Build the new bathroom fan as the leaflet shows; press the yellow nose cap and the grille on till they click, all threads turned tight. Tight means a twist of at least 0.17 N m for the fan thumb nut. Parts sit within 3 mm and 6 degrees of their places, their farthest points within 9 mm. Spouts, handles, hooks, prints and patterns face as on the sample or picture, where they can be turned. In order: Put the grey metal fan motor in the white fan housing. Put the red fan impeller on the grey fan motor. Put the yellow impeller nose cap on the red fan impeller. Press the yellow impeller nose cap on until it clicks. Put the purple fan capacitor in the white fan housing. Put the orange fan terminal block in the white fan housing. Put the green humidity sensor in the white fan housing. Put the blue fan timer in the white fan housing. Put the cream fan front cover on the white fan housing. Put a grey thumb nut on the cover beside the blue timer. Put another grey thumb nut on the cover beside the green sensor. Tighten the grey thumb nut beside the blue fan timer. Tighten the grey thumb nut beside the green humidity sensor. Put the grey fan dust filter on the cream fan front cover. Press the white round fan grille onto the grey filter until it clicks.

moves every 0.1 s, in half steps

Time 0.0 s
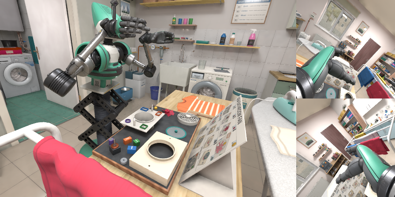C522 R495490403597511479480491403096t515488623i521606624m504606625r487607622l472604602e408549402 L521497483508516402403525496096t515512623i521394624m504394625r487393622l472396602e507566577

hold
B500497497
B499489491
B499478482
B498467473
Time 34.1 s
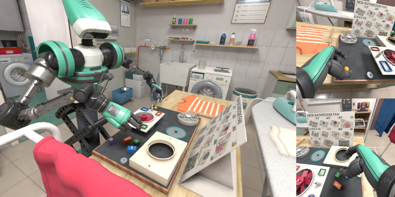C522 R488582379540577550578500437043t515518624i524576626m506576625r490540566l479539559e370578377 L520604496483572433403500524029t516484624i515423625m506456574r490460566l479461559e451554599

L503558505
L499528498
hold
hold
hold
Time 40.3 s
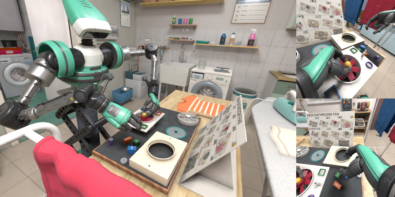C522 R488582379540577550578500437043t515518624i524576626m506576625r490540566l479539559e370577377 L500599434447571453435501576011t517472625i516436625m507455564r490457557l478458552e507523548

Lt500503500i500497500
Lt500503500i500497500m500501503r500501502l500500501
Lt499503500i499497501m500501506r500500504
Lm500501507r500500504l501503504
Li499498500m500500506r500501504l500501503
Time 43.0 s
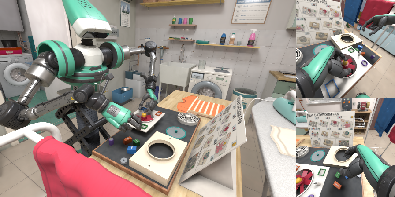C522 R488582379540577550578500437043t515518624i524576626m506576625r490540566l479539559e370577377 L496594438447571454435501576018t515476625i515430625m507457574r490460566l479461560e505519553

hold
Le501496497
Le501498497
Le501498497
Le502496499
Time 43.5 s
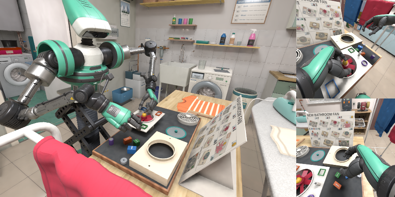C522 R488582379540577550578500437043t515518624i524576626m506576625r490540566l479539559e370577378 L496594438447571454435501576018t515476625i515430625m507457574r490460566l479461560e505518552

Le501498497
L498502501e502500499
L499504498e503502496
L499506498e503504496
L500510500e504506498
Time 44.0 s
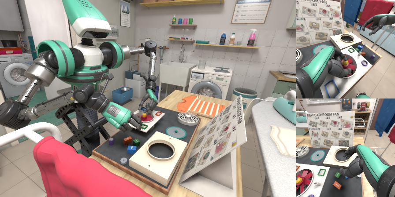C522 R488582379540577550578500437043t515518624i524576626m506576625r490540566l479539559e370577378 L496594438447571453435501576017t515476625i515431625m507457574r490460566l479461560e505518551

L498514501e504508498
L498518501i499499501e504508498
L498522501
L496526502i498497501
L495530503i497496501
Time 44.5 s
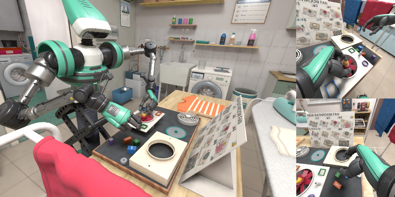C522 R487582379540577550578500437043t515518624i524576626m506576625r490540566l479539559e370577377 L497595438447570452435503576016t515476625i517433625m507457574r490460566l479461560e505520552

L495534503
L495538503i497495502
L495542503i496494502
L503500496501500502500i494494502
L501500497i493493501
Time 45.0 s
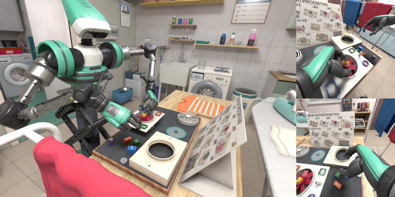C522 R487582380540577550578500437043t515518624i524576626m506576625r490540566l479539559e370577377 L497595438448570450435505576017t515476625i517432626m507457574r490460566l479461560e505522554

Li495494500
Li500501499
hold
R498500501
Rt500499500i500501500 Li500502499
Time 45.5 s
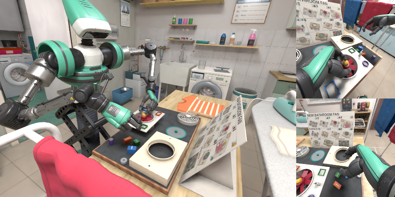C522 R488582379540577550578500437043t515518624i524576626m506576625r490540566l479539559e370577377 L497596437448570451435504576019t515476625i514428626m507457574r490460566l479461560e505521553

Rt500494501i499507501m500492496 Li501502499
Rt500484501i496518501m499478483 Li501502499
Rt500476500i493524499m499469463 Li501502500
Rt500476498i494522498m500478461 Li500503500
Ri495513497m501489470
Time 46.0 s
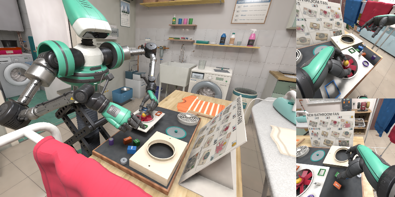C522 R488582379540577550578500437063t515495625i518600625m505545591r490540566l479539559e370577377 L497596437447570451435504576018t515476625i515429625m507457574r490460566l479461560e505521553

Rm501498484
Rm501499492
Rm500500496
R492504502t500503501i500496501 Li501503500
R473518508498496501500t500509501i500490501
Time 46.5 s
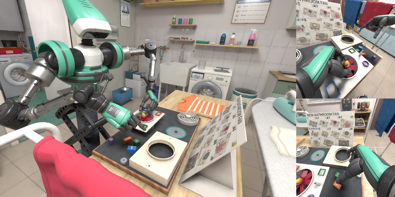C522 R487583379540577550578500437069t515489623i515602625m506543575r490540566l479539559e370577378 L497596437447570451435504576018t515476625i515429626m507457574r490460566l479461560e505521553

R456532515496492502500t500511501i500488501
R448538517496492502500t500512500 Li500503499
R445538517497492504500t500511500i500491499
R447538516497490504500t500512500i500490500
R448538517496490502500t500513500i500490500 L500498500
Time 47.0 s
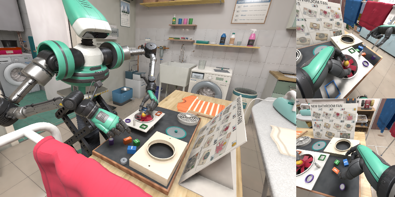C522 R474592383535579550582500443043t515506624i515585626m506543575r490540566l479539559e355576382 L497596437447570451435504576017t515476625i515431625m507457574r490460566l479461560e505521553

R448538517496490502500t500503500i500498500 L500492500
R450538516497492504500t501509499i501492499m500500498r500500499l500501499 L505480504500498500500
R452542517497492504500t500501500i500497500m500500499r499500500l500500501 L516460516502494499500i500499501
R461544517497492504500t500503500i500497500l500500501 L533450530502488499500
R479542516498494501500t500504500i500495500l500500501 L552458544504482498500
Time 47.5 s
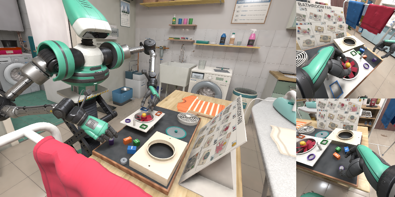C522 R460604388529582550586501450030t515515624i515577626m506543573r490540566l479539560e342575390 L501588441450570449431504572017t515476625i515431626m507457574r490460566l479461560e502514556

R492534511498496501500t500500501i499500500m500500501 L567472555506476499500i500499500
R498520505t500501500r501500500 L574482560506472499500
Rt500499500 L577488560506472499500
Ri500501500 L575490561506472499500
L575488561505474497500
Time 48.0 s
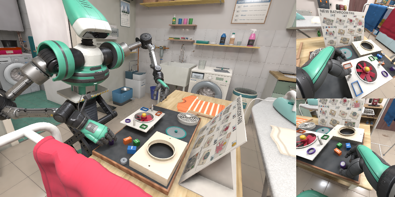C522 R459608390528582550587501451029t515516624i515577626m506543574r490541566l479539560e341576392 L521583457465574442415501553018t515476625i515430626m507457574r490460566l479461560e494504565

L575488561505474497500
L573490558506474499500
L564492549506476499500
L545494537504482498500
L522496520504492498500
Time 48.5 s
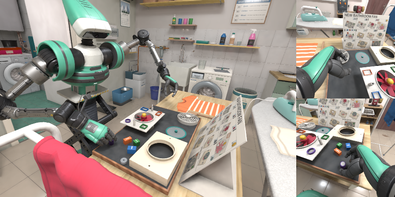C522 R459608389528582550587501451029t515516624i515577626m506543574r491541566l479539560e341576392 L539580471479576439406501534018t515476625i515430626m507457574r490460566l479461560e489499569

hold
hold
hold
hold
R502520504t500502500i500498500
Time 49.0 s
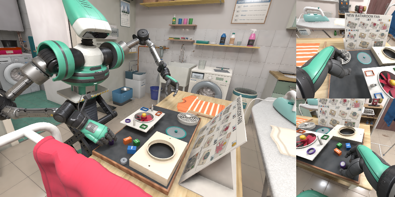C522 R459609389528582550587500451029t515516624i515577626m506543574r491541566l479539560e341576392 L540580471480577439406501533018t515476625i515430626m507457574r490460566l479461560e489498568

R504538507t500507500i500492500
R503530505t500512500i500488500
Rt500512500i500487500
Rt500511500i501488500
Rt500504500i501494500 L500500500
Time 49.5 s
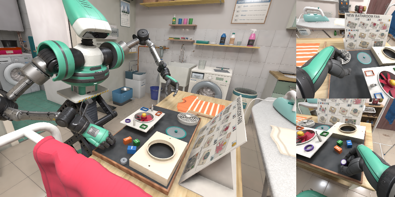C522 R460614390528582550587500451009t515529625i515564626m506543574r491541566l479539560e342578393 L540580471480577440406501533018t515476625i515430626m507457574r490460566l479461560e489498568

Rt500500499i500497499
Rt501506498i501492497m500500499r500500499l500500499
Rt501513496i501487495m500500497r500500497l501500497
Rt501517495i502485495
Rm500500497r499500497
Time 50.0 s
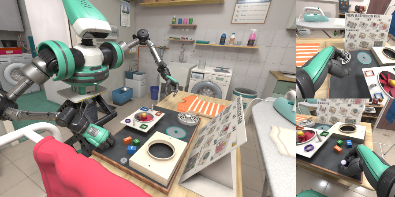C522 R460614390527582550587501451008t515529624i515561625m506543572r491540563l479539557e342578393 L540580471480577440406501533018t515476625i515430626m507457574r490460566l479461560e489498568

Rt502516495m500500497r499500497l501500497
Rm500500497
R502498499m500500497r500500497
Rt502515496m500500497r500501497l500500498
hold
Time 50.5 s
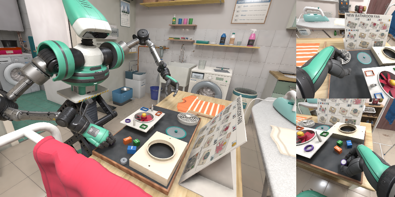C522 R460614390527582550587501451008t515530624i515562625m506544568r490541559l479539554e342578393 L540580471480577440406501533018t515476625i515430626m507457574r490460566l479461560e489498568

Rm500500497r500501497l500501498
hold
R501482502500496500500m500500497r500501498
R504454507500490500500l500501499
R514434522500482500500
R526432543500474500500m500501499r500501499l500501499
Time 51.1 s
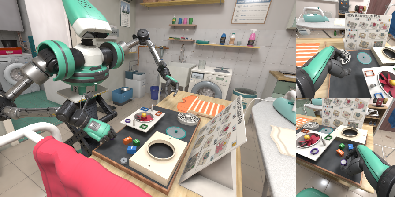C522 R461605393524582552591500458008t515530624i515562625m506544564r490542557l478541551e344575388 L540580471480577440406501533018t515476625i515430626m507457574r490460566l479461560e489498568

R537440562500468500500
R544452572500464500500
R547462577500464500500
R549468580502466499500
R541484571502470499500
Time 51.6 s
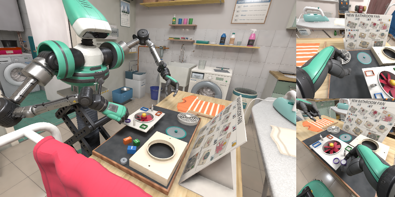C522 R473593412506582557599501488008t515530624i515562625m506545563r490543556l478541551e364576378 L540580471480577440406501533018t515476625i515430626m507457574r490460566l479461560e489498568

R532512553502474499500
R518522533502484499500
R508512514500494500500
hold
R500500500
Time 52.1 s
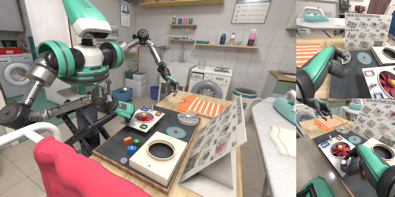C522 R477596420498582557600501501008t515530624i515562625m506545563r490543556l478541551e373580379 L540580471480577440406501533018t515476625i515430626m507457574r490460566l479461560e489498568

hold
R500502500
R501506502
R501508502
R500510500
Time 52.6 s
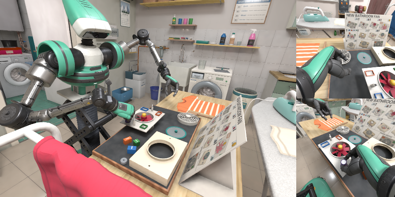C522 R477597420499582557600501501008t515530624i515562625m506545563r490543556l478541551e373580379 L540580471480577440406501533018t515476625i515430626m507457574r490460566l479461560e489498568

R499512498
R500512500
R500510500
R500506500
hold
